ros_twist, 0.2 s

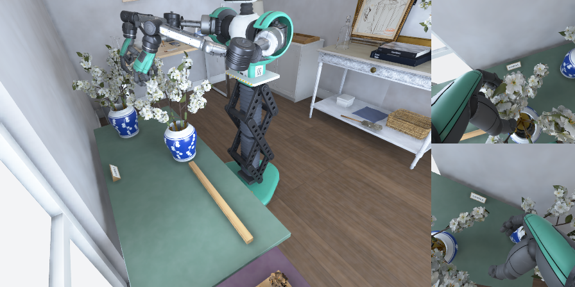R 563 -173 1255, -31 18 -93, 92 -21 -35, 68, tips 15 5 125, 24 88 126, 6 88 125, -10 40 66, -21 39 59. L 566 40 1260, -27 -38 -89, -95 -7 32, 55, tips 15 -11 124, 24 -81 125, 6 -81 125, -10 -40 66, -21 -39 60. Base. Camera 786 1019 1591, -37 -71 -60, -85 52 -9

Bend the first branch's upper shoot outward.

right_twist: {linear: {x: 0.000, y: 0.000, z: 0.000}, angular: {x: 0.00, y: 0.00, z: 0.00}}
right_gripper: {position: 0.068}
right_thumb: {thumb_x: 0.000, thumb_y: 0.000, thumb_z: 0.000}
right_index: {index_x: 0.000, index_y: 0.000, index_z: 0.000}
right_middle: {middle_x: 0.000, middle_y: 0.000, middle_z: 0.000}
right_ring: {ring_x: 0.000, ring_y: 0.000, ring_z: 0.000}
right_little: {little_x: 0.000, little_y: 0.000, little_z: 0.000}
left_twist: {linear: {x: 0.000, y: 0.000, z: 0.000}, angular: {x: 0.00, y: 0.00, z: 0.00}}
left_gripper: {position: 0.053}
left_thumb: {thumb_x: -0.001, thumb_y: -0.005, thumb_z: 0.000}
left_index: {index_x: 0.000, index_y: 0.019, index_z: 0.001}
left_middle: {middle_x: 0.000, middle_y: 0.015, middle_z: 0.000}
left_ring: {ring_x: 0.000, ring_y: 0.000, ring_z: 0.000}
left_little: {little_x: 0.000, little_y: 0.000, little_z: 0.000}
cmd_vel: {linear: {x: 0.000, y: 0.000}, angular: {z: 0.00}}
